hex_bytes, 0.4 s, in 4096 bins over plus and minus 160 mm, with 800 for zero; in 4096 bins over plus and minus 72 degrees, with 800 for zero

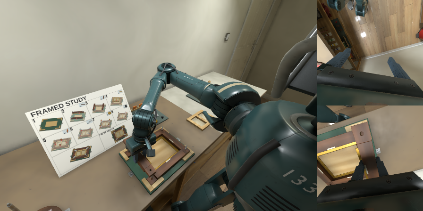R -45 525 365, -7 100 -1, -77 -6 -63, 33. L 81 375 -146, 0 100 0, 20 0 -98, 110. Base. Camera 1432, 4 57 82, 100 -6 0

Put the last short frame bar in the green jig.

7ED79B8467FA8047BDCFD800800800800800800000800800800
